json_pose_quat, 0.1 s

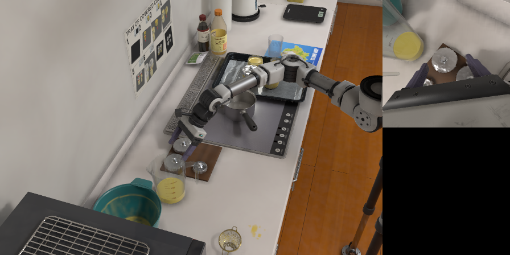R 878 198 64, 43 49 -76, 75 -66 0, 91. Base. Camera 386 1210 1196, 29 -68 -67, -94 -35 -6
{"arm": {"position": [0.878, 0.198, 0.064], "rotation": [0.145, -0.854, -0.387, -0.315], "gripper": 0.091}, "base": [0.000, 0.000, 0.000]}

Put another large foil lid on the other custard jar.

{"arm": {"position": [0.881, 0.209, 0.062], "rotation": [0.148, -0.850, -0.393, -0.317]}}
